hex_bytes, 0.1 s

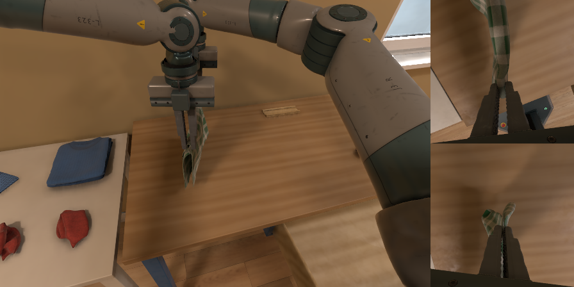R -58 334 590, 0 100 0, 100 0 -1, 4. L -66 333 378, 0 100 0, 100 0 -2, 11. Base. Head -14 41. Camera 1385, 0 66 75, 100 0 0

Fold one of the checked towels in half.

83A7EC7EF804819872F4884478E7F07E5800858FBB800800800800800
